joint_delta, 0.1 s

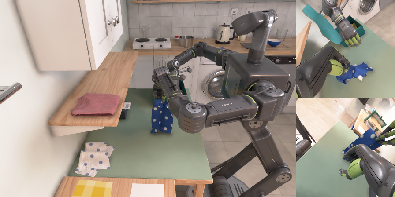R joints 83 72 -93 120 111 -56 -50, 352 -204 969, 0 0 -100, 1 100 0, 36, tips 15 22 124, 21 72 126, 4 72 125, -12 72 121, -27 74 109. L joints 88 22 -81 95 100 -64 -18, 432 -55 1060, -1 2 -100, -1 100 2, 0, tips 13 -41 124, 22 -51 126, 1 -51 126, -12 -47 121, -27 -49 109. Torso joints 461. Base. Camera 463 883 1625, 5 -86 -51, -100 -4 -3

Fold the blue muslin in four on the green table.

R500500500500500500500499t500500500i500499500m500500500r500500500l500500500 L497509486506491485499500t507463478i496524488m503511494r500500501l500500500 B500500500
